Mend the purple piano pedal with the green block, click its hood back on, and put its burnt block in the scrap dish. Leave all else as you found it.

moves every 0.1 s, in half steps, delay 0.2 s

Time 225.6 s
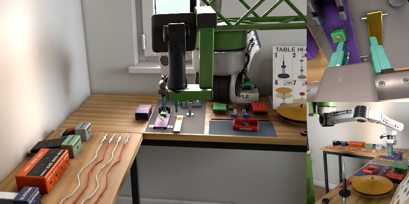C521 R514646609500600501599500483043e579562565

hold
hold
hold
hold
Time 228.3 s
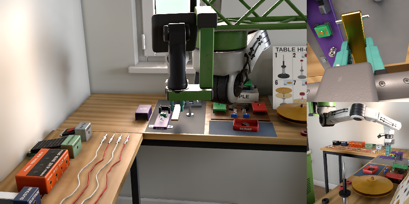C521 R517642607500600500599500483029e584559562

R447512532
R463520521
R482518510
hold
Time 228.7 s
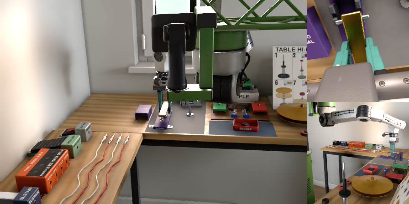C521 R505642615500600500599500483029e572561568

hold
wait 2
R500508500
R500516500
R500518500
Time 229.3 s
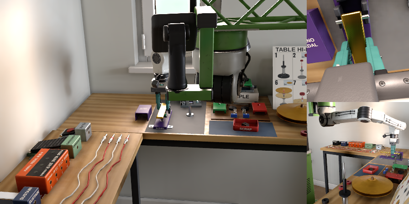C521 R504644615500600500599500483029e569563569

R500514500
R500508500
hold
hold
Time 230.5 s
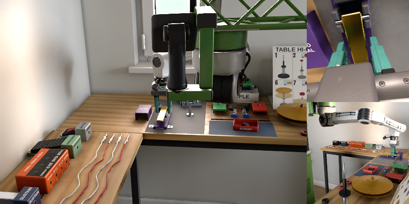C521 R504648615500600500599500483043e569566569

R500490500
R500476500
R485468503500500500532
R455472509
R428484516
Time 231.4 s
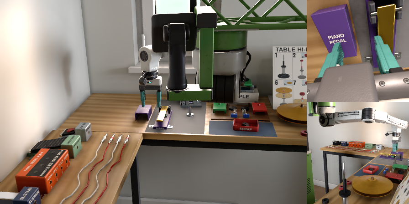C521 R489642619500600499599500483063e557564572

hold
hold
hold
R500500500
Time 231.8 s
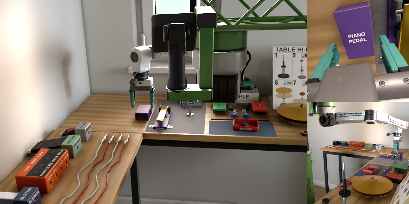C521 R482643621500600500599500483075e547567574

R501504504
R502514513
R501532516
R501552509
R501554502
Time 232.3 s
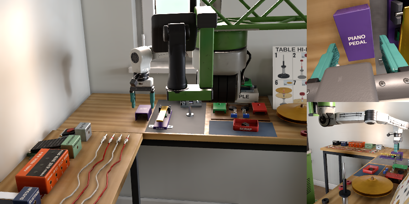C521 R482644622500600500599500483075e546568574

R500534500
R500514500500500500473
R500504500
R500502500
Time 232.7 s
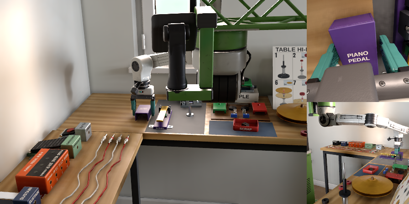C521 R482654624500600500599500483075e544574574

hold
hold
hold
hold
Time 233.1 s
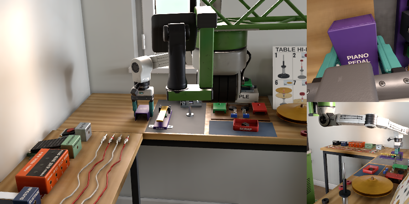C521 R482655624500600500599500483062e544574574

hold
R500482500
R500462500
R500444500
R506438501
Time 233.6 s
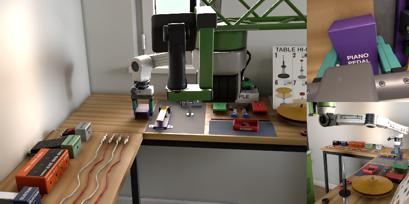C521 R482652624500600500599500483062e544574574

R534442500
R566454500
R588474500
R589496502
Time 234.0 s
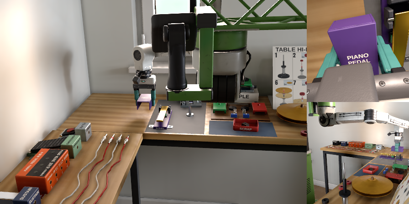C521 R487640624500600500599500483062e548566574

R573516500
R550524499
R524518500
R508508502
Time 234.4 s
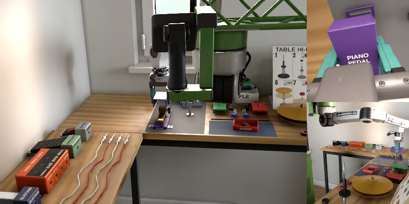C521 R503641624500600500599500483062e563564571

hold
hold
hold
R500508500
R500520500
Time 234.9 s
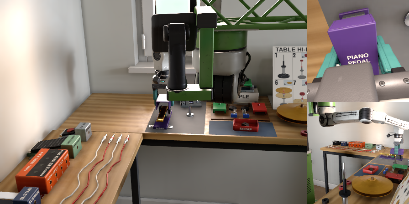C521 R505643624500600500599500483062e565565570

R500530500
R501532497
R501530497
R500526500
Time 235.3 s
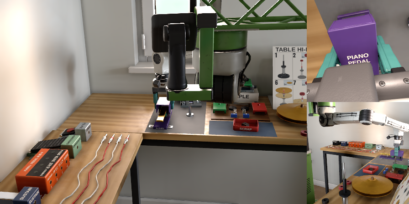C521 R505647624500600500599500483062e565567571

R500522500
R500518500
R500522500
R500526500
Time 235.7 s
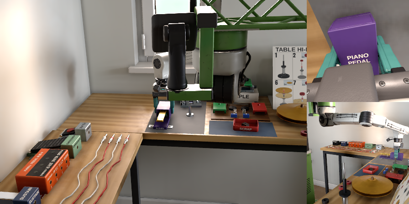C521 R505652624500600500599500483062e565570571

R500528500
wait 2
R500512500
R500498500
R500496500
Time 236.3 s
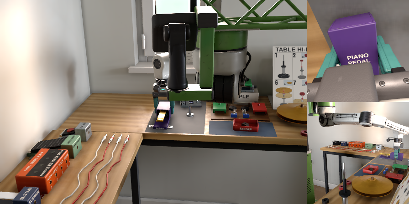C521 R506652624500600500599500483062e564571571

hold
hold
R500496500500498500513
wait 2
R500496500
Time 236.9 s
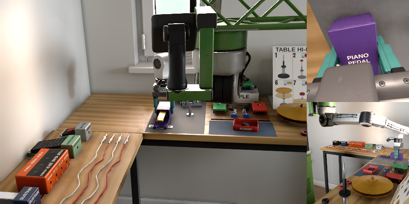C521 R506652624500600500599500483062e565571571

hold
hold
R500492500
R500480500
R500464500
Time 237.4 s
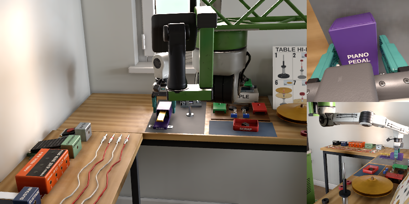C521 R506651624500600500599500484075e565570571

R500452500
R501434497501500502519
R500416493
R499412484
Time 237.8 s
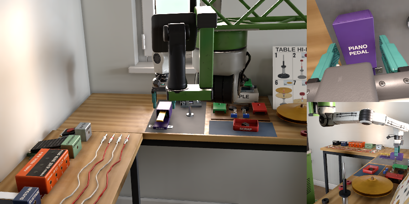C521 R505644624500600500599500484075e565566571

R495422472
R494446463
R493474459
R496492466
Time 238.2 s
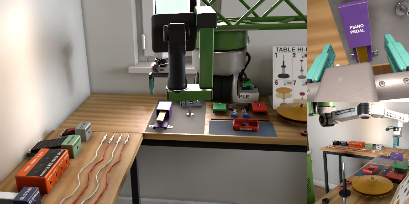C521 R505627620499600501599501484094e569556568

R497498482
hold
hold
hold
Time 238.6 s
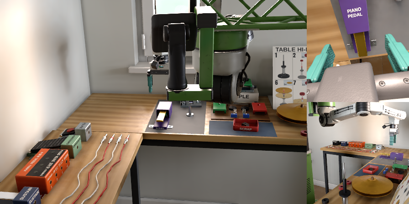C521 R504623614500600501599500484094e571552567

hold
hold
hold
hold
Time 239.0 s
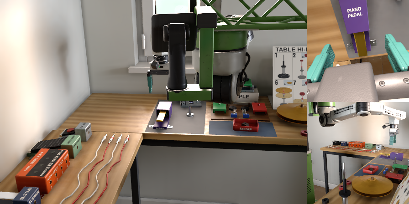C521 R504624614500600500599500484094e571552567

hold
hold
hold
hold
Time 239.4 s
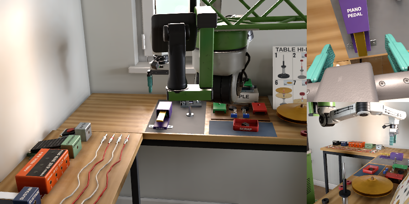C521 R504624614500600500599500484094e571552567

done
